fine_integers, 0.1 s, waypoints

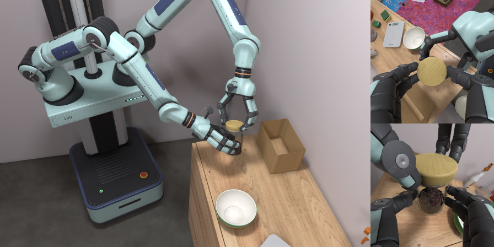R 662 368 159, 57 70 -43, 82 -44 37, 62, tips 0 -45 176, 15 39 178, -15 39 178. L 635 389 232, 40 -31 -86, -85 -48 -22, 61, tips 0 43 176, 15 -40 178, -15 -40 178. Camera 1322 -177 1103, -63 32 -71, 44 90 2
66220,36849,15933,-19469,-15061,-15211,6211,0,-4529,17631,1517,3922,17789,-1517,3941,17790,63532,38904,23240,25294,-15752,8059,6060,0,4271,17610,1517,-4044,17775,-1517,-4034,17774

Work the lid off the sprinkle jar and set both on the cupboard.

66187,36845,15973,-19501,-15025,-15187,4757,0,-2032,17125,1517,1968,17386,-1517,1982,17385,62767,39294,25499,25294,-15744,8056,4610,0,1889,17018,1517,-2057,17369,-1517,-2051,17369
